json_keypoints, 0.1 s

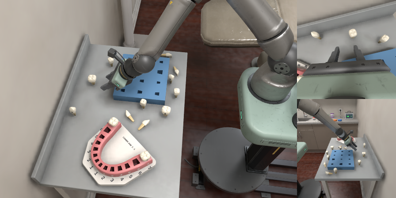R 674 62 77, 69 -10 -72, -16 -99 -2, 46. Base. Camera 428 694 904, 7 -57 -82, -99 -13 0
{"arm": {"points": [591.8, 73.8, 163.7, 679.3, 94.8, 77.7, 668.8, 29.4, 76.6]}, "base": [0.0, 0.0, 0.000]}

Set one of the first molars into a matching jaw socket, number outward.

{"arm": {"points": [617.6, 30.0, 164.4, 704.9, 64.6, 82.7, 706.0, -1.6, 82.6]}, "base": [-0.1, 0.0, 0.000]}
